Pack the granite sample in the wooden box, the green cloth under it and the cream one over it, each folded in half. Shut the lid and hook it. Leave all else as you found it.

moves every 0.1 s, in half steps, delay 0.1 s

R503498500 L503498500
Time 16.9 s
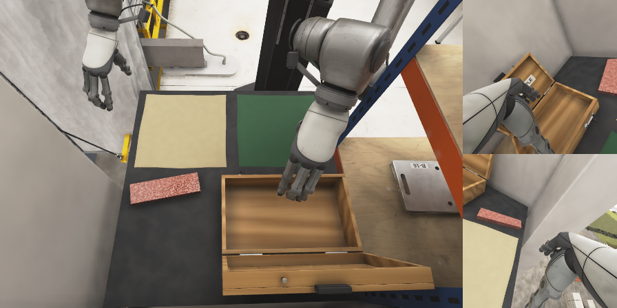C563 R429635368500600500465500406103t509490633i525612635m507613635r489613631e406572472 L535617305500600500535500594104t509510633i525388635m506387635r489387631e589625372

B499497504
B497488514
L502498503 B494475529
B491463543
B489453554
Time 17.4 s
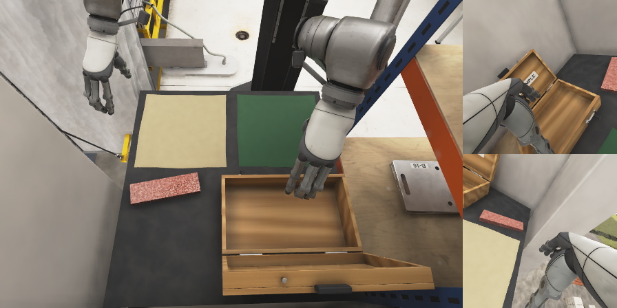C563 R430635364500600500471500404103t509490633i525612635m507613635r489613631e402572469 L539617307500600500530500596104t509510633i525388635m506387635r489387631e589625376

B487445563
R500498503 B487440570
B487437573
B487438572
B487441569
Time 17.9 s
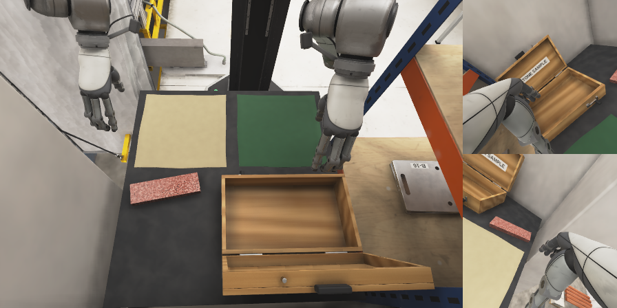C563 R431635351500600500494500400103t509490633i525612635m507613635r489613631e381572447 L551617321500600500506500600104t509510633i525388635m506387635r489387631e585625398

B488447562
B490455552
B492466540
B494478526
B497491512
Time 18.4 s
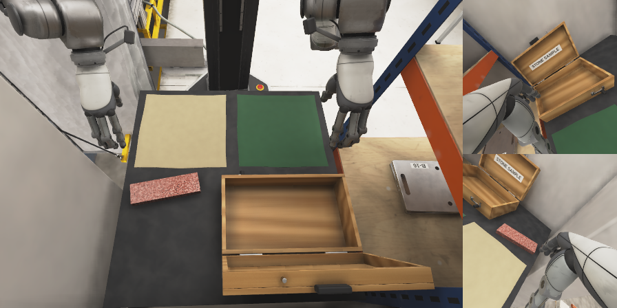C563 R435635340500600500513500401103t509490633i525612635m507613635r489613631e367572423 L558617333501600500487500599104t509510633i525388635m506387635r489387631e577625418

hold
hold
hold
hold
hold
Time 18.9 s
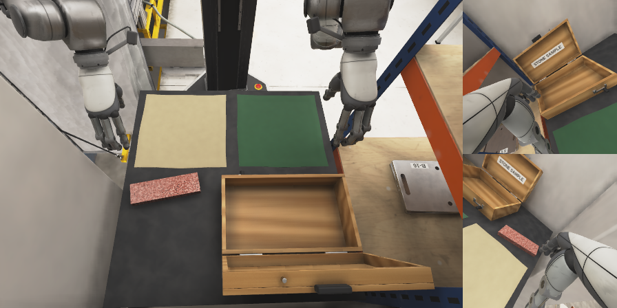C563 R436635340500600500514500401103t509490633i525612635m507613635r489613631e367572421 L560617334500600500486500599104t509510633i525388635m506387635r489387631e576625420

hold
hold
hold
Re501486492
Re501464484
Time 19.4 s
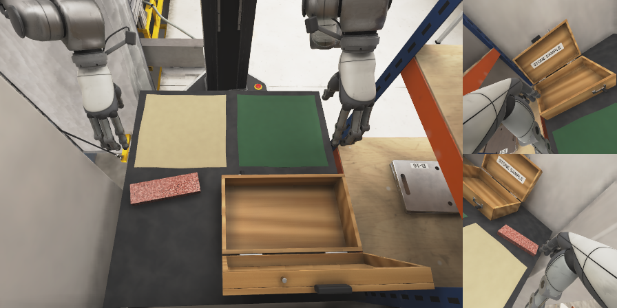C563 R436635340500600500514500401103t509490633i525612635m507613635r489613631e366572421 L559617334500600500486500599104t509510633i525388635m506387635r489387631e576625419

Re500446480 L500498503
Re502442479
Re507440475
Re509446476
Re511450477
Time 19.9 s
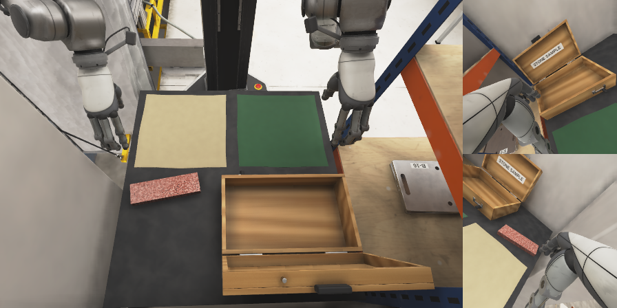C563 R436635340500600500514500401103t509490633i525612635m507613635r489613631e367559417 L559617334500600500486500599104t509510633i525388635m506387635r489387631e575625419

Re511454477
Re513460480
hold
hold
R500498503
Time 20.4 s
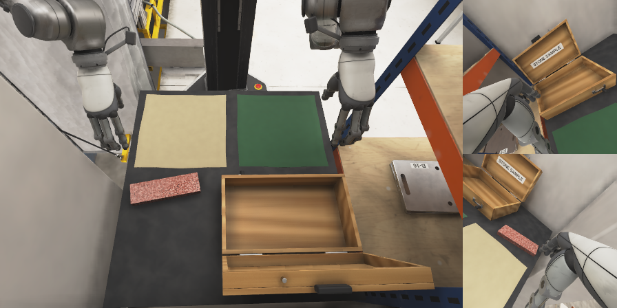C563 R436635340500600500514500401103t509490633i525612635m507613635r489613631e369548413 L559617334500600500486500599104t509510633i525388635m506387635r489387631e575626419

hold
hold
Le514494499
Le549486496
Le578476492
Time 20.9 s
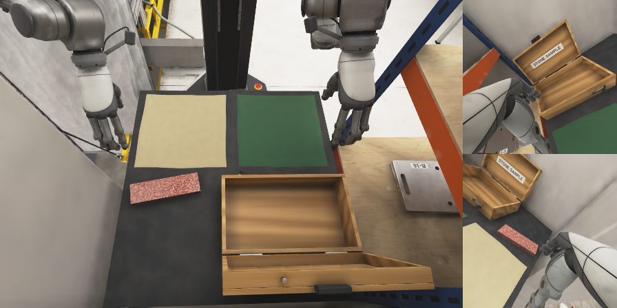C563 R436635340500600500514500401103t509490633i525612635m507613635r489613631e369548413 L559617334500600500486500599104t509510633i525388635m506387635r489387631e576625419

L504498502e589470489
Le590462488
Le588454487
Le583448488
Le557462493
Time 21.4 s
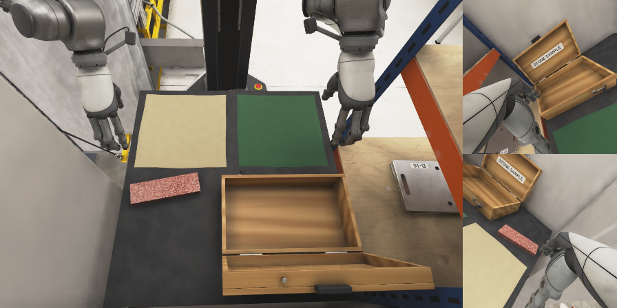C563 R436635340500600500514500401103t509490633i525612635m507613635r489613631e369548413 L559617334501600500486500599104t509510633i525388635m506387635r489387631e598617417

L502498503
hold
hold
R516500505t500503501i500497501m500497500r500497500 L503508510t500497501i500503501m500503500r500504500
R536502511500502500500t501507501i500493501m500493500r500493500 L505520521500504500500t501493501i500507501m500507500r500507500
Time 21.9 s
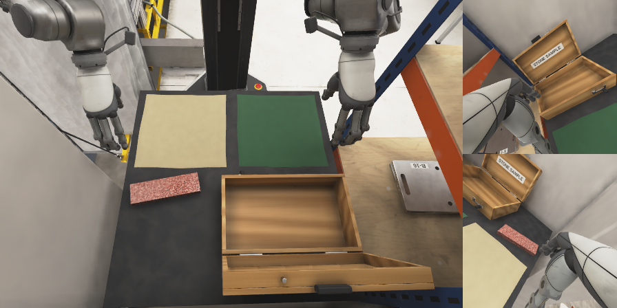C563 R436635340500600500514500401103t509490633i525612635m507613635r489613631e369548413 L559617334501600500486500599104t509510633i525388635m506388635r489387631e605613416

R566506516t501509500i500490500m500490500r500490500 L511542539498506501500t501491500i500510500m500510500r500510500
R591508522498504501500t502510500i500490499m500489500r500490500 L515558554498508501500t502490500i500510499m500511500r500510500
R609510526498504501500t502509500i500491499m500490500r500490500 L518572564498508501500t502491499i500509499m500511500r500510500
R615512527498504501500t502510500i500491500m500490500r500490500e562550429 L517578567498510501500t502491500i500509500m500510500r500510500
R615514527500504500500t502510500m500494500r500490500e571548428 L517582567498510501500t501495500m500505500r500505500
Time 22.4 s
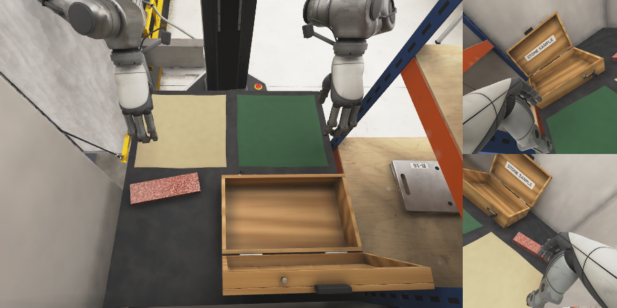C563 R456638344500600500511500401076t511504634i525596635m506597635r489598631e375556403 L562630346500600499492501600076t511495634i525403635m506403635r489402631e610621429

R615512527500506500500t501503500i500494500m500495500r500495500 L516582562500508500500t501495500i500506500m500505500r500505500
R616512529t501503500i500496500m500496500r500497500 L513578550500506500500t501496500i500504500m500504500r500505500e521524572
R616514529498504501500t500507500i500496500 L509574536500504500500t500499500i500501500m500501500r500504500e514518556
R615514527498504501500t500500499i500499500m500499500 L504570519t500492500i500505500m500502500
R615514527498506501500t500502500i500498500m500499500 L503566510501502502500t500499500i500501500
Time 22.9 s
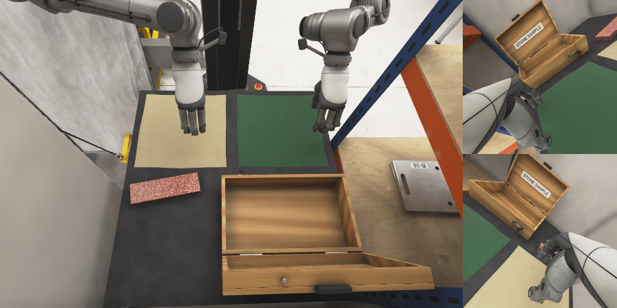C563 R485642351500600499507499400058t513515634i525588635m506590635r489590631e396569386 L565651358500600498498502600063t512489634i525410635m506410635r489411631e616629449

R612512527t500498500i500501500 L502552506t500496500i500502500
R612514527499504498500 L501536504t500502500i500498500
R601526525499504498500i500501500 L500518503t500501500i500499500
R584540522
R556556516500502500500e562550504
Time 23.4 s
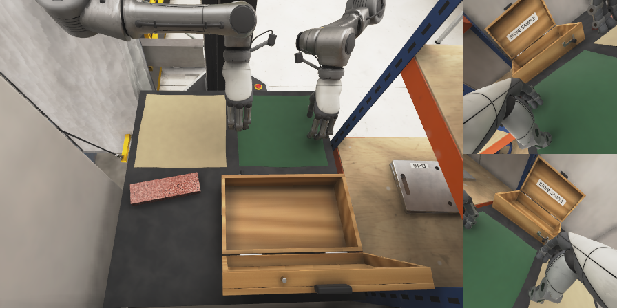C563 R513647357500600499502499400059t512513634i525589635m506589635r489590631e424580376 L565661359499600499499501600059t513487634i525412635m506411635r489411631e615632455

R529564509e534550512
R508558504
R500542503
R498522501
hold
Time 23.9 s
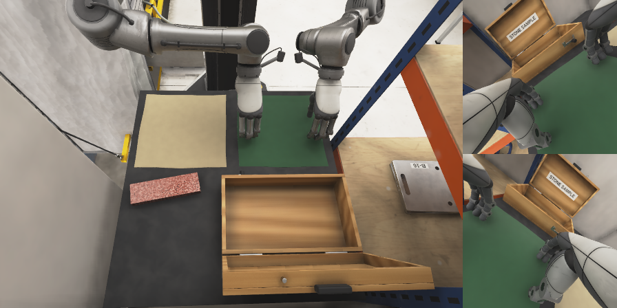C563 R519661358500600499502499400059t512513634i525589635m506589635r489590631e433590377 L565661359499600499499501600059t512487634i525412635m506411635r489411631e615632455

R498498501
hold
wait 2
R498496501 L497496502
R497496502
hold
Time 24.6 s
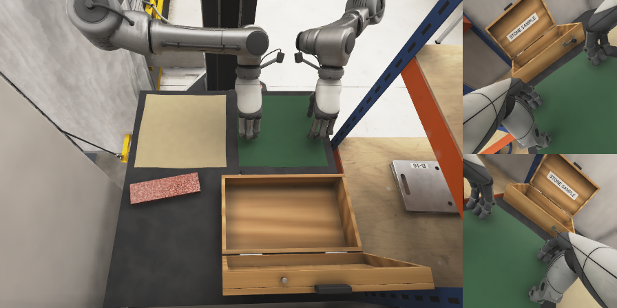C563 R519661358500600499502499400059t512513634i525589635m506589635r489590631e433591378 L565661359499600499499501600059t512487634i525412635m506411635r489411631e615632455

hold
hold
R500508500 L500506500
R500516500 L502514499
R500516500 L502516499
R501510502 L500510500
